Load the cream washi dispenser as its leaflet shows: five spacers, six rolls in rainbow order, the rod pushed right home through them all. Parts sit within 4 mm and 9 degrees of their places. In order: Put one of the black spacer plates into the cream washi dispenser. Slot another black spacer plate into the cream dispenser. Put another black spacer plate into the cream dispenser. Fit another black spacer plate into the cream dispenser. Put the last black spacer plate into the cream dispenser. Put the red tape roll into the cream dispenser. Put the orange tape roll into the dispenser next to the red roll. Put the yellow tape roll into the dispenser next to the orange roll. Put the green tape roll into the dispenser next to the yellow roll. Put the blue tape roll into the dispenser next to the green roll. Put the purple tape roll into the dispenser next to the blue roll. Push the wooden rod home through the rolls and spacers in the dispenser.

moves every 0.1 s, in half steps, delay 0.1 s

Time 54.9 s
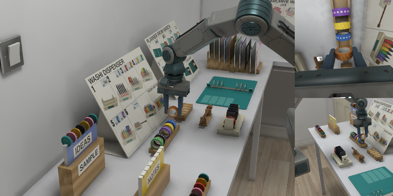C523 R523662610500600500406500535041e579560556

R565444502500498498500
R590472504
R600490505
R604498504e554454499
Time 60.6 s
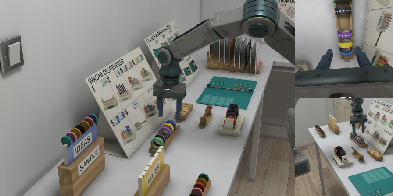C523 R518666596501600499406501535056e578564549

R498516501
hold
R502500500
hold
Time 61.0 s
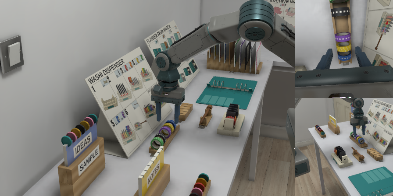C523 R517668596501600499406501535056e577565550

R500502500
R500508500
R500518500
R500532500
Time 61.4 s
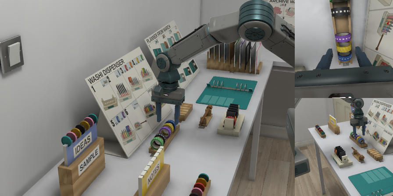C523 R517670596501600499406501535056e576566550

R500540500
R502536500
R502524500
R500512500
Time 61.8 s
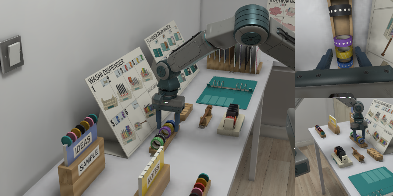C523 R518677596501600499406501535056e574569550

hold
R500500500
R500500500500500500460
R500500500500500500460
